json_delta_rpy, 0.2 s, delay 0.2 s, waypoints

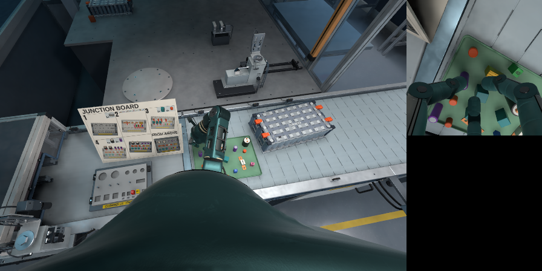R 477 -27 82, 0 0 -100, 6 -100 0, 25, tips 0 -21 152, 18 10 152, -18 10 152. Base. Camera 97 -5 843, 50 -4 -87, -8 -100 0

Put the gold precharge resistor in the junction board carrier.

{"arm": {"position": {"x": 16.6, "y": -28.5, "z": -2.1}, "rotation": {"roll": -0.3, "pitch": -0.1, "yaw": 0.0}, "thumb": {"thumb_x": 0.0, "thumb_y": 0.0, "thumb_z": 0.1}, "index": {"index_x": 0.4, "index_y": 0.1, "index_z": 0.1}, "middle": {"middle_x": -0.4, "middle_y": 0.1, "middle_z": 0.1}}}
